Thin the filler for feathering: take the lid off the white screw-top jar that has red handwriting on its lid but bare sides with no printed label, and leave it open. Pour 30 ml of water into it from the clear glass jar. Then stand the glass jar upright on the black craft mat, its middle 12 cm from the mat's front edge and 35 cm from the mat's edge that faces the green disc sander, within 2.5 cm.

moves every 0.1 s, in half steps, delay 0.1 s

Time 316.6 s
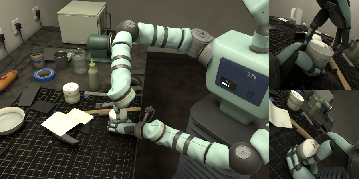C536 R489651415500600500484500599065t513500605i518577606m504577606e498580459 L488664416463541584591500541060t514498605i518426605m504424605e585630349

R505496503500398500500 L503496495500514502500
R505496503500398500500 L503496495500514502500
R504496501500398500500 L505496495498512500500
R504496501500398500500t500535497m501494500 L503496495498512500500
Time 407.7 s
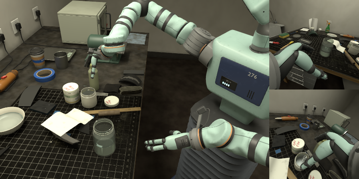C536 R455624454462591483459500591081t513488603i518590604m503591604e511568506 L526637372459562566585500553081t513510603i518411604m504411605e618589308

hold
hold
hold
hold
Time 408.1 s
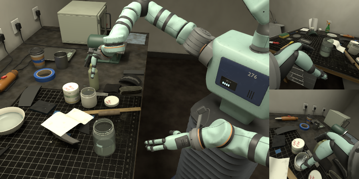C536 R455624454462591483459500591081t513488603i518590604m503591604e511568506 L526637372459562566585500553081t513510603i518411604m504411605e618589308

hold
hold
hold
hold
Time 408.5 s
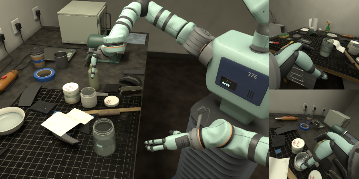C536 R455624454462591483459500591081t513488603i518590604m503591604e511568506 L526637372459562566585500553081t513510603i518411604m504411605e618589308

hold
hold
hold
hold
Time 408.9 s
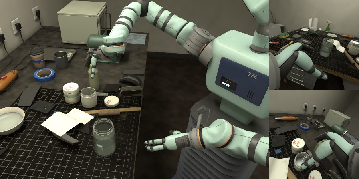C536 R455624454462591483459500591081t513488603i518590604m503591604e511568506 L526637372459562566585500553081t513510603i518411604m504411605e618589308

hold
hold
hold
hold
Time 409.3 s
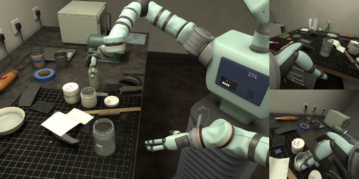C536 R455624454462591483459500591081t513488603i518590604m503591604e511568506 L526637372459562566585500553081t513510603i518411604m504411605e618589308

hold
hold
hold
hold
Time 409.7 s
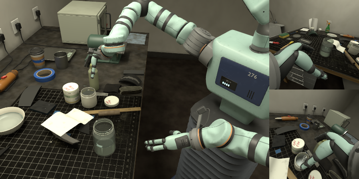C536 R455624454462591483459500591081t513488603i518590604m503591604e511568506 L526637372459562566585500553081t513510603i518411604m504411605e618589308

hold
hold
hold
hold
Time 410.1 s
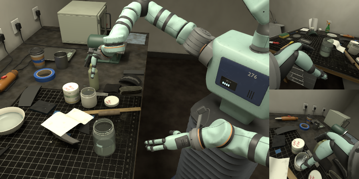C536 R455624454462591483459500591081t513488603i518590604m503591604e511568506 L526637372459562566585500553081t513510603i518411604m504411605e618589308

hold
hold
hold
hold
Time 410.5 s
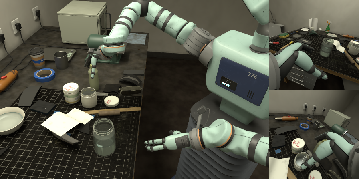C536 R455624454462591483459500591081t513488603i518590604m503591604e511568506 L526637372459562566585500553081t513510603i518411604m504411605e618589308

hold
hold
hold
hold
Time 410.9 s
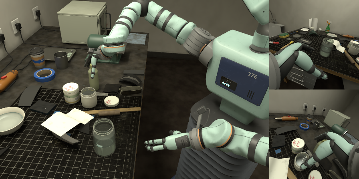C536 R455624454462591483459500591081t513488603i518590604m503591604e511568506 L526637372459562566585500553081t513510603i518411604m504411605e618589308

hold
hold
hold
hold
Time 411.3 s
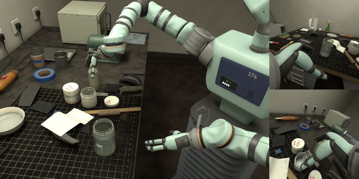C536 R455624454462591483459500591081t513488603i518590604m503591604e511568506 L526637372459562566585500553081t513510603i518411604m504411605e618589308

hold
hold
hold
hold
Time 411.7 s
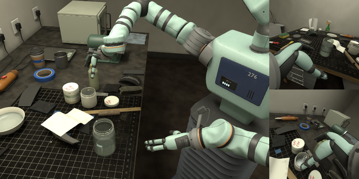C536 R455624454462591483459500591081t513488603i518590604m503591604e511568506 L526637372459562566585500553081t513510603i518411604m504411605e618589308

hold
hold
hold
hold
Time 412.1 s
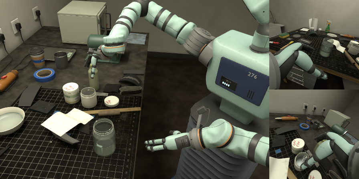C536 R455624454462591483459500591081t513488603i518590604m503591604e511568506 L526637372459562566585500553081t513510603i518411604m504411605e618589308

hold
hold
hold
hold
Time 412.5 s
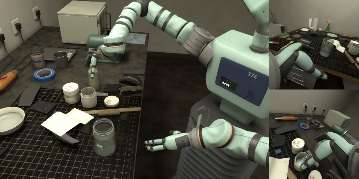C536 R455624454462591483459500591081t513488603i518590604m503591604e511568506 L526637372459562566585500553081t513510603i518411604m504411605e618589308

done
